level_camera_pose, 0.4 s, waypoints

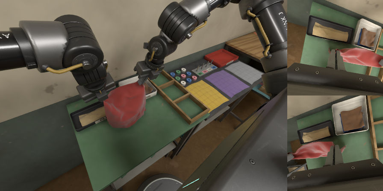R 7 391 443, -31 93 19, 81 16 56, 2. L -148 392 339, -9 94 34, 82 -12 55, 2. Base. Camera 615, 3 74 67, 100 -5 0
R502598361469593519581516556002 L463598335491594534582488555002 B500500500

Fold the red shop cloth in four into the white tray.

R497590365464589526581516557002 L458591338486590542583488555004 B499500500
